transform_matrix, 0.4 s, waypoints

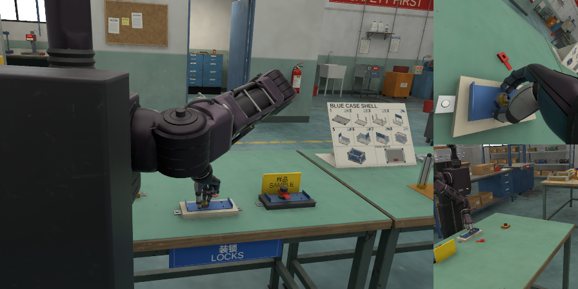R 469 -185 33, -1 -1 -100, 94 -34 -1, 37, tips 13 14 104, 20 63 105, 5 64 105, -8 34 53, -18 33 48. Base. Camera -447 -227 504, 95 1 -30, 3 -100 5
matrix: 0.339 0.941 -0.013 0.469 0.941 -0.339 -0.007 -0.185 -0.012 -0.010 -1.000 0.033; gripper: 0.037; thumb: 0.013 0.014 0.104; index: 0.020 0.063 0.105; middle: 0.005 0.064 0.105; ring: -0.008 0.034 0.053; little: -0.018 0.033 0.048
base: 0.000 0.000 0.000

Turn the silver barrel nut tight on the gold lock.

matrix: -0.462 0.887 -0.008 0.466 0.887 0.462 -0.007 -0.187 -0.002 -0.011 -1.000 0.034; gripper: 0.036; index: 0.020 0.064 0.105; ring: -0.008 0.034 0.055; little: -0.018 0.033 0.049
